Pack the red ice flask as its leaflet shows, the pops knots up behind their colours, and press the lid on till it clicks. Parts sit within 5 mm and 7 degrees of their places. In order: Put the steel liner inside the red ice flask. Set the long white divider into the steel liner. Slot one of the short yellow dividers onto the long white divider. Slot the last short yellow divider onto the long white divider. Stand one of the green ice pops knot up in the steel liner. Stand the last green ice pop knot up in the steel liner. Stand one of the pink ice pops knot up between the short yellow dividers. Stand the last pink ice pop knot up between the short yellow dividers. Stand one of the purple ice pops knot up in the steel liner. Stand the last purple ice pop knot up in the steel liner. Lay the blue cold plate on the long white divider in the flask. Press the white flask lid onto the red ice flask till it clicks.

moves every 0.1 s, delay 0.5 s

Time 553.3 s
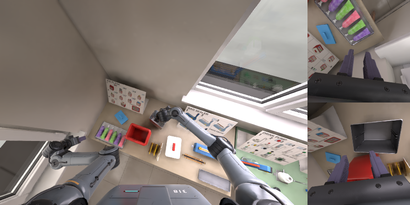C568 R499712300475595520589531467051e581639243 L359711257508595530402513482026e437648231 E500569

R506507503516460493500 L509507512509546516500e496504484
R504506502512470495500 L508507509509546518500e491507471
R502504500507480496500 L509508507509547518500e490507466
R501501501504489498500 L509507509509546518500e490504466
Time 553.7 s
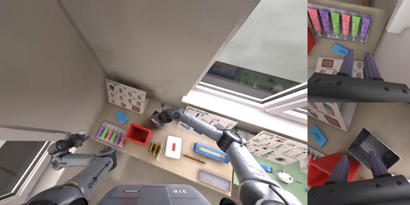C568 R502716301470593523590519539051e589631251 L363715261510594534416490553026e435649228 E500569

R501500501 L509507510510546518500e490502467
R501501499500499500500 L509508509510546519500e490501470
L509508509510545520500e490501472
L509507510511545521500e490500474
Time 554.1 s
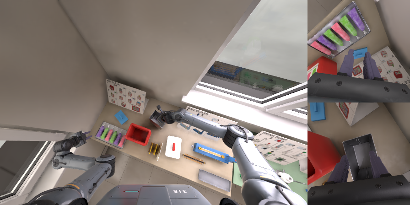C568 R504719302467591525563501578051e592626255 L367718266512592538477465591026e432651218 E500569

L509507510511545521500e488498476
L508506510511544522500e481495473
L508506510511544522500e467490463
L508507509511543522500e453483459
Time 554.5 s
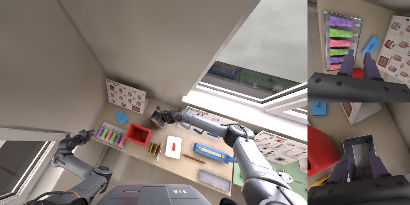C568 R504719302466591525560500580051e592626255 L371721270514590542550457575026e427652205 E500569

L508507508511540520500e447478465
L507505505509530515500e455479477
L505503503506520510500e467483487
L503501502503511505500e479488494
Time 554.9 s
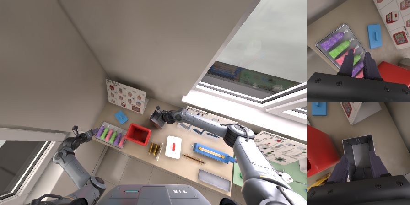C568 R504719302466591525560500580051e592625255 L375724275516587547595474517026e418649192 E500569

L501500501501504502500
Le495497499
R500500500
hold
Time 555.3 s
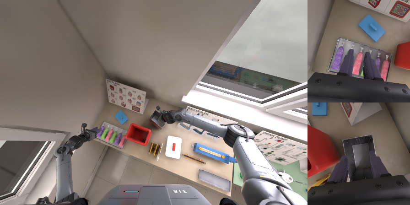C568 R504719302466591525560500580051e592625255 L378727277518585550595498469026e399641181 E500569

hold
R500511500
R500523500
R499530500
